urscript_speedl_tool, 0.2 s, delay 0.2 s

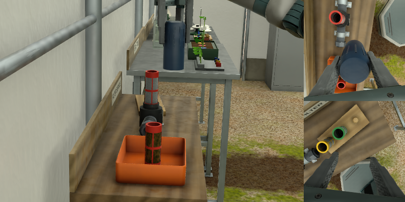R 71 236 1722, 0 100 0, 67 0 74, 70. L 66 181 1351, 1 100 0, 98 -1 18, 58. Camera 1297, 1 26 97, 100 -3 0

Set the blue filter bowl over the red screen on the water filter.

speedl(in_tool([0.000, 0.000, 0.000, 0.00, 0.00, 0.00]), a=5) # right
rq_move(115) # right
speedl(in_tool([0.159, -0.054, -0.001, -0.02, 0.00, -0.16]), a=5) # left
rq_move(159) # left
